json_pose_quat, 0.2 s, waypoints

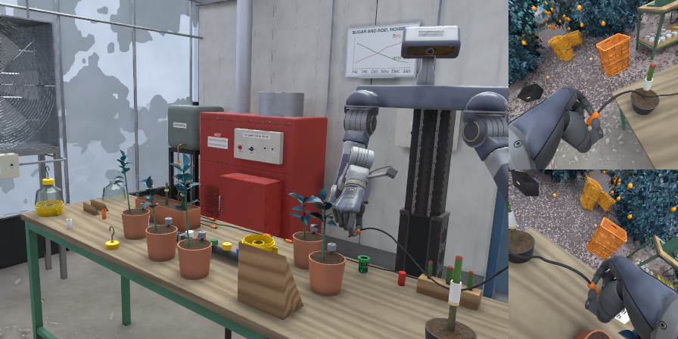R 495 -8 239, -1 13 -99, 100 8 0, 3, tips 17 34 107, 19 58 108, 6 45 63, -10 43 56, -22 42 51. L 471 484 289, 1 -31 -95, -100 -3 0, 2, tips 21 -34 106, 19 -57 107, 6 -45 63, -10 -43 56, -22 -42 50. Base. Camera 1555 472 624, -77 -62 -18, -63 78 3
{"right": {"position": [0.495, -0.008, 0.239], "rotation": [0.048, -0.677, -0.733, -0.044], "gripper": 0.003, "thumb": [0.017, 0.034, 0.107], "index": [0.019, 0.058, 0.108], "middle": [0.006, 0.045, 0.063], "ring": [-0.010, 0.043, 0.056], "little": [-0.022, 0.042, 0.051]}, "left": {"position": [0.471, 0.484, 0.289], "rotation": [0.110, 0.709, -0.687, 0.111], "gripper": 0.002, "thumb": [0.021, -0.034, 0.106], "index": [0.019, -0.057, 0.107], "middle": [0.006, -0.045, 0.063], "ring": [-0.010, -0.043, 0.056], "little": [-0.022, -0.042, 0.050]}, "base": [0.000, 0.000, 0.000]}

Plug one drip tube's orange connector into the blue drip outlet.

{"right": {"position": [0.500, 0.011, 0.284], "rotation": [0.108, -0.671, -0.727, -0.095], "gripper": 0.001, "thumb": [0.019, 0.046, 0.100], "index": [0.021, 0.046, 0.100], "middle": [0.006, 0.045, 0.062], "ring": [-0.010, 0.044, 0.055], "little": [-0.022, 0.043, 0.050]}, "left": {"position": [0.477, 0.469, 0.313], "rotation": [0.165, 0.698, -0.676, 0.167], "gripper": 0.000, "thumb": [0.020, -0.048, 0.098], "index": [0.021, -0.043, 0.099], "ring": [-0.010, -0.044, 0.055]}}
